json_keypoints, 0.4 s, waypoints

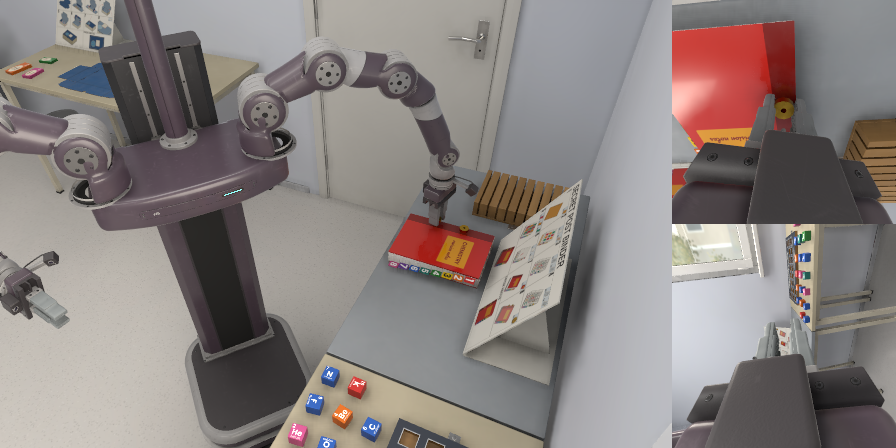R 220 -340 220, 81 56 -19, -9 -20 -98, 17. L 153 622 64, 0 0 -100, -42 91 0, 24. Base. Camera 1051 -42 1016, -70 27 -66, 40 92 -5
{"right": {"points": [122.7, -407.4, 242.8, 221.2, -336.5, 238.4, 217.8, -344.0, 201.8]}, "left": {"points": [152.2, 621.6, 184.2, 143.4, 641.8, 64.3, 162.1, 602.2, 64.2]}, "base": [0.0, 0.0, 0.000]}

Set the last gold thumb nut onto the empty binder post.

{"right": {"points": [122.8, -407.4, 242.8, 221.3, -336.5, 238.4, 217.9, -343.9, 201.9]}, "left": {"points": [151.8, 622.4, 178.6, 144.9, 638.6, 58.7, 159.7, 606.9, 58.6]}}
